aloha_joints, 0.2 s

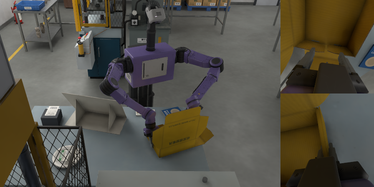R joints 101 34 40 114 -121 -56 121, 484 -164 845, 45 -1 -89, -3 -100 0, 14. L joints 97 30 63 99 -65 -78 -2, 478 100 911, 0 0 -100, -100 1 0, 80. Torso joints 823. Base. Camera 1502 -722 2047, -75 34 -56, 40 92 1
[1.688, 0.522, 1.094, 1.721, -1.138, -1.356, -0.040, 0.85, 1.763, 0.596, 0.704, 1.985, -2.120, -0.983, 2.114, 0.15, 0.823, 0.000, 0.000, 0.000]

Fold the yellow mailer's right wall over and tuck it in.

[1.749, 0.588, 1.079, 1.760, -1.095, -1.381, 0.117, 0.85, 1.740, 0.589, 0.705, 1.968, -2.150, -0.983, 2.132, 0.13, 0.822, 0.000, 0.000, 0.000]
